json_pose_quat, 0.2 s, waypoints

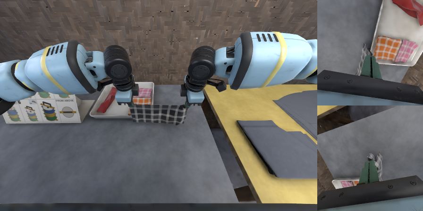R 531 -130 972, 21 -5 -98, -98 0 -21, 1. L 533 125 973, 21 5 -98, 98 0 21, 2. Base. Head 0 46. Camera 197 0 1305, 70 0 -72, 0 -100 0
{"right": {"position": [0.531, -0.130, 0.972], "rotation": [0.060, -0.702, 0.703, -0.093], "gripper": 0.001}, "left": {"position": [0.533, 0.125, 0.973], "rotation": [0.059, 0.700, 0.706, 0.093], "gripper": 0.002}, "base": [0.000, 0.000, 0.000], "head": [0.001, 0.799]}

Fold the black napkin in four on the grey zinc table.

{"right": {"position": [0.532, -0.131, 0.965], "rotation": [0.063, -0.702, 0.704, -0.090], "gripper": 0.000}, "left": {"position": [0.535, 0.125, 0.965], "rotation": [0.065, 0.699, 0.706, 0.093], "gripper": 0.000}}
